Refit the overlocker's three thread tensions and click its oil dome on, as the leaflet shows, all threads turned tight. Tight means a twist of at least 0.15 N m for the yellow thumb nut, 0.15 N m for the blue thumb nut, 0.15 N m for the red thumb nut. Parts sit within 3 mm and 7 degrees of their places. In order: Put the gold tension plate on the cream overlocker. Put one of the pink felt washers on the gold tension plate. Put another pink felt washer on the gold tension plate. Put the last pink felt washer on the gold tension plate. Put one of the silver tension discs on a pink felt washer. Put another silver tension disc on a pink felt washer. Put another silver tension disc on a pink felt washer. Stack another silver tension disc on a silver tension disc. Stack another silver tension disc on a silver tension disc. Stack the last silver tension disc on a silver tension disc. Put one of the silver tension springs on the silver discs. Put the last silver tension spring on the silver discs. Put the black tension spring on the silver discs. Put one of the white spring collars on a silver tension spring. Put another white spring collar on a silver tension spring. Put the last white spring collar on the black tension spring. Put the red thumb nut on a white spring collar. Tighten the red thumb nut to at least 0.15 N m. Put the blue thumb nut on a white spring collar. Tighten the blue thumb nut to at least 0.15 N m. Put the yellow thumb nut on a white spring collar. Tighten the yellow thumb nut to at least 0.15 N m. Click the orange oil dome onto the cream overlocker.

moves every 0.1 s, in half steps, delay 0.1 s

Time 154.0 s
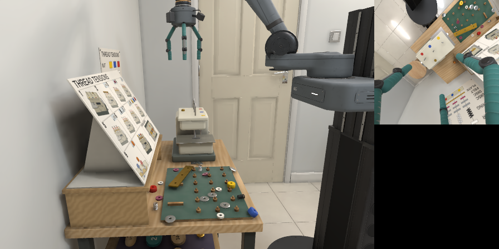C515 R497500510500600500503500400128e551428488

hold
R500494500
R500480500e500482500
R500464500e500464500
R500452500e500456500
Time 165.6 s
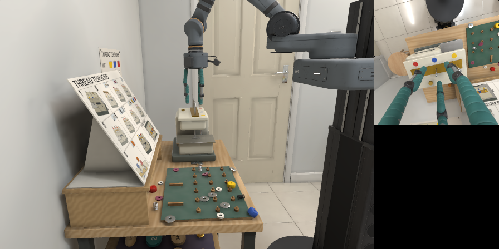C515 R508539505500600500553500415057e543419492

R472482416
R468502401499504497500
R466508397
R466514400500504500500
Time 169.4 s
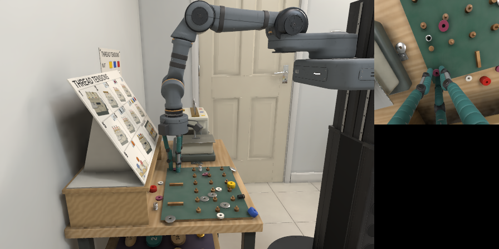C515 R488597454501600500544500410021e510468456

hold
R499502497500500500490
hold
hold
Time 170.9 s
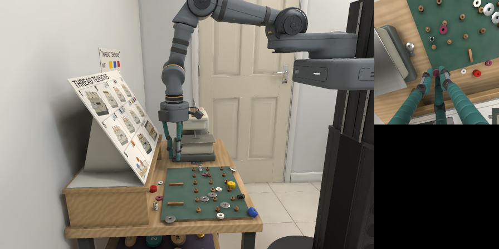C515 R488580457500600500545500410020e513452459

R512404542
R511402541
R511400541
R512404542
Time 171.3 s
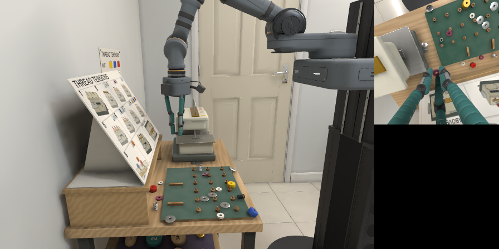C515 R490559465500600500544500410020e522434465

R516408552
R518416563
R522436578
R523456591
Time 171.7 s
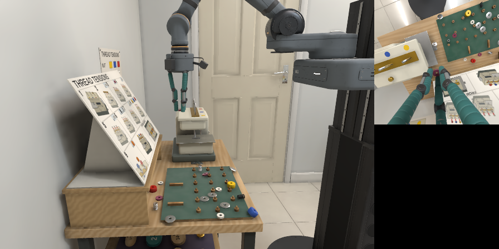C515 R494541478500600500545500410020e534423474

R524474601
R526486604
R526494604
R528496606
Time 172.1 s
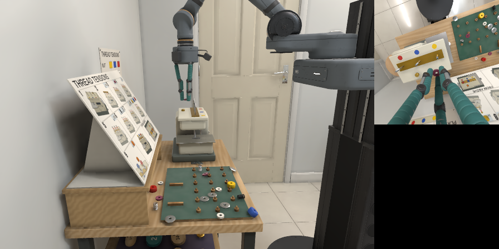C515 R500537500500600499544499410020e539421488

R528496606502500501500
R525496599
R521498577
R515500553
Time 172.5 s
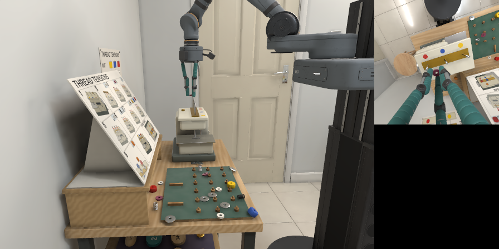C515 R505536521500600499544500410020e544422501

R507506529
R502510511
hold
R500504500
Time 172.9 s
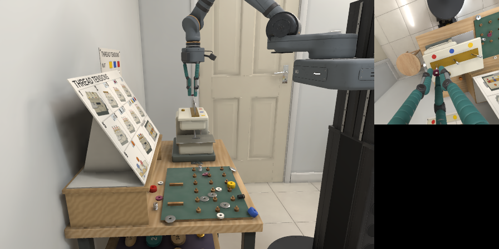C515 R506538525500600500544500410020e544423504

hold
hold
hold
R501506498
R502510497500502500500
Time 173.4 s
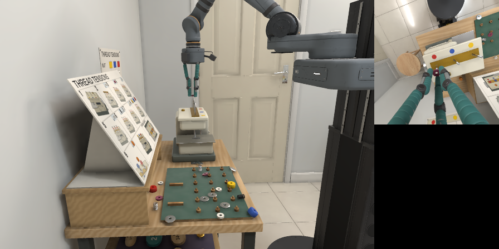C515 R506539525500600500545500410020e544423504

R502512497500514500500
R501510498500526500500
R500508500500532500500
R500506500500534500500
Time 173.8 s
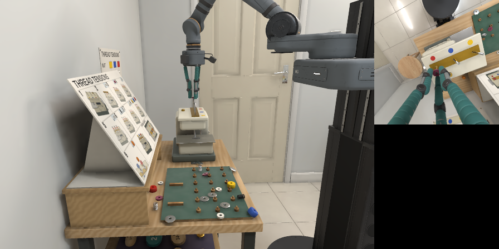C515 R506541524500600500530500404020e543424504

R500506500500534500500
R500508500500532500500
R503508499500520500500
hold
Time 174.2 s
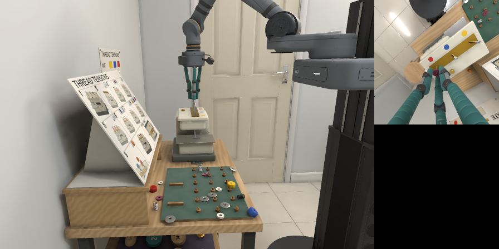C515 R506542524500600500508500400020e542425503

R503500499498502499500
hold
hold
R501524498
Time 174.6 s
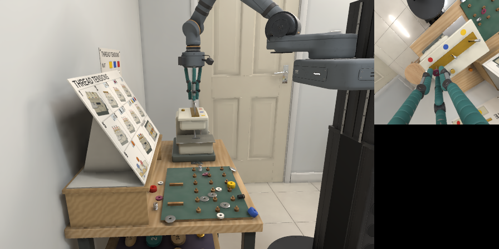C515 R506542524500600500507500400020e542425504

R501548498
R503552499
R503540499
R501520498
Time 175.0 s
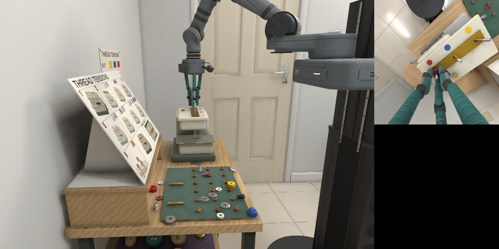C515 R506551524499600500507500400020e538430506

hold
R501502498
hold
R503500499500500500510
hold
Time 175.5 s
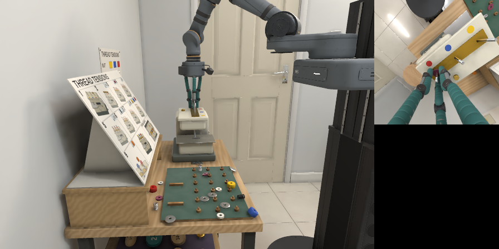C515 R506552524500600500507500400021e537431506

hold
hold
R497494501
R497464501
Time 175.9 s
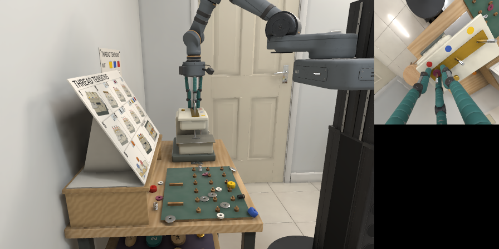C515 R507552524500600500507500400031e538430506

R499430497
R506422477
R510436453
R513466424
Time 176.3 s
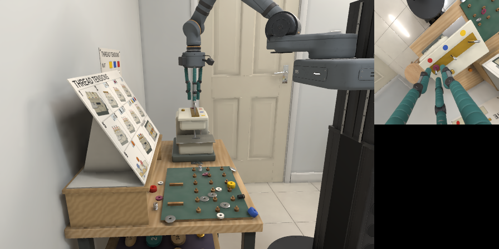C515 R507539521499600500507500400030e544421499

R516492402
R517504393
R518504391
R520504393498502499500
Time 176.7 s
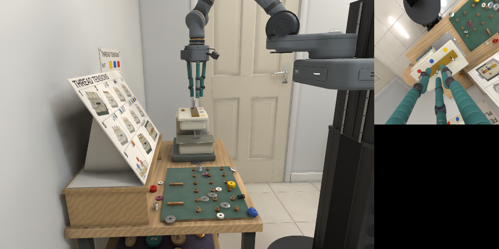C515 R510536501499600500507500400030e546415485

R520504393
R518506394
R517512396
R514530401498502499500
